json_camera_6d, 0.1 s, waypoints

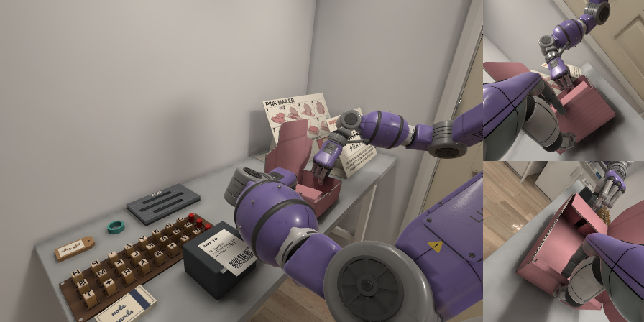R 271 72 863, -13 86 50, -68 29 -67, 1, tips 15 32 124, 17 51 121, 7 45 62, -10 44 55. L 122 105 682, 22 61 76, -57 71 -41, 19, tips 15 -23 124, 15 -72 125, 6 -43 74, -10 -40 66. Base. Camera 449, 1 -92 -39
{"right": {"position": [0.271, 0.072, 0.863], "rotation": [0.722, 0.429, -0.543, -0.679, 0.291, -0.674], "gripper": 0.001, "thumb": [0.015, 0.032, 0.124], "index": [0.017, 0.051, 0.121], "middle": [0.007, 0.045, 0.062], "ring": [-0.010, 0.044, 0.055]}, "left": {"position": [0.122, 0.105, 0.682], "rotation": [0.789, 0.344, -0.509, -0.573, 0.710, -0.409], "gripper": 0.019, "thumb": [0.015, -0.023, 0.124], "index": [0.015, -0.072, 0.125], "middle": [0.006, -0.043, 0.074], "ring": [-0.010, -0.040, 0.066]}, "base": [0.000, 0.000, 0.000]}

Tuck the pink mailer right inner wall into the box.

{"right": {"position": [0.266, 0.075, 0.856], "rotation": [0.725, 0.425, -0.542, -0.676, 0.285, -0.680], "gripper": 0.000, "thumb": [0.021, 0.074, 0.102], "index": [0.022, 0.029, 0.108], "middle": [0.007, 0.045, 0.062], "ring": [-0.010, 0.044, 0.055]}, "left": {"position": [0.131, 0.109, 0.693], "rotation": [0.791, 0.339, -0.510, -0.556, 0.746, -0.367], "gripper": 0.035, "thumb": [0.015, -0.024, 0.124], "index": [0.012, -0.102, 0.123], "middle": [0.006, -0.043, 0.074], "ring": [-0.010, -0.040, 0.066]}, "base": [-0.001, 0.000, 0.000]}
